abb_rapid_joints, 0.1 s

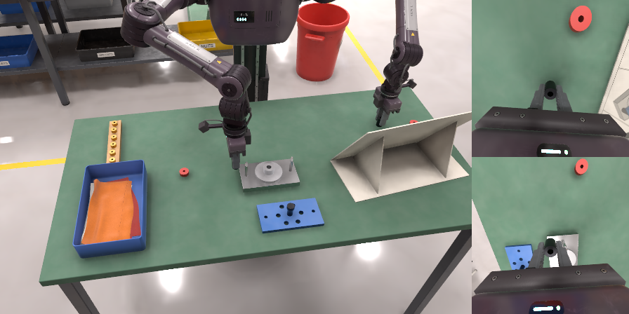R joints 96 20 -113 89 -69 6 62, 494 -75 1000, 0 0 -100, -99 -11 0, 23. L joints 86 112 -129 113 -49 -14 7, 194 486 887, -1 0 -100, 98 20 -1, 22. Torso joints 861. Base. Camera 1329 -88 1872, -70 1 -72, 3 100 -1
T_ROB_R: MoveAbsJ [95.8,20.2,-112.8,88.8,-69.1,5.6,62.4], vmax, fine, tool0;
T_ROB_R: g_MoveTo 23.2;
T_ROB_L: MoveAbsJ [86.3,111.6,-129.1,112.8,-49.5,-14.1,7.0], vmax, fine, tool0;
T_ROB_L: g_MoveTo 21.8;
Set_torso [860.8];
Set_base [0.0,0.0,0.0];

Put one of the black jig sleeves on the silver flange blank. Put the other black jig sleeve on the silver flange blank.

T_ROB_R: MoveAbsJ [95.0,18.4,-112.5,92.3,-68.7,3.8,67.5], vmax, fine, tool0;
T_ROB_R: g_MoveTo 0.0;
T_ROB_L: MoveAbsJ [86.4,111.0,-129.9,112.3,-48.7,-14.0,7.0], vmax, fine, tool0;
T_ROB_L: g_MoveTo 0.0;
Set_torso [864.1];
Set_base [-0.2,0.1,0.0];
